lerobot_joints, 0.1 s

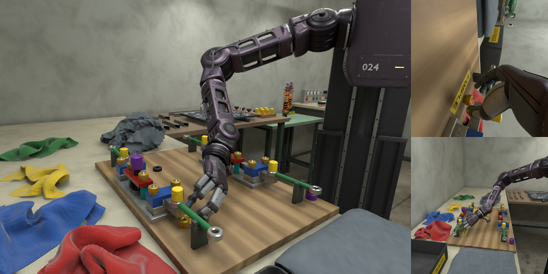R joints 44 68 -88 94 137 25 -116, 514 -343 50, 63 -44 -64, 62 78 9, 34, tips 13 16 104, 20 63 105, 6 62 105, -8 34 55, -18 33 50. Torso joints 732. Base. Camera 928 -140 319, -89 -39 -25, -41 91 3
{"j1.pos": 44.0, "j2.pos": 67.5, "j3.pos": -88.5, "j4.pos": 94.1, "j5.pos": 137.4, "j6.pos": 25.5, "j7.pos": -116.0, "grip.pos": 42, "thumb_x.pos": 12.7, "thumb_y.pos": 16.0, "thumb_z.pos": 104.4, "index_x.pos": 20.1, "index_y.pos": 62.5, "index_z.pos": 105.2, "middle_x.pos": 5.7, "middle_y.pos": 62.0, "middle_z.pos": 105.1, "ring_x.pos": -8.2, "ring_y.pos": 33.7, "ring_z.pos": 55.5, "little_x.pos": -18.2, "little_y.pos": 32.8, "little_z.pos": 50.3, "t1.pos": 731.6, "forward.pos": 0.0, "left.pos": 0.0, "turn_left.pos": 0.0}

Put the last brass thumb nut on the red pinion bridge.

{"j1.pos": 43.8, "j2.pos": 67.2, "j3.pos": -88.4, "j4.pos": 93.8, "j5.pos": 136.9, "j6.pos": 25.7, "j7.pos": -115.8, "grip.pos": 42, "thumb_x.pos": 12.6, "thumb_y.pos": 15.8, "thumb_z.pos": 104.1, "index_x.pos": 20.1, "index_y.pos": 62.6, "index_z.pos": 105.2, "middle_x.pos": 5.7, "middle_y.pos": 62.3, "middle_z.pos": 105.1, "ring_x.pos": -8.2, "ring_y.pos": 33.6, "ring_z.pos": 55.4, "little_x.pos": -18.1, "little_y.pos": 32.9, "little_z.pos": 50.4, "t1.pos": 731.6, "forward.pos": 0.0, "left.pos": 0.0, "turn_left.pos": 0.0}
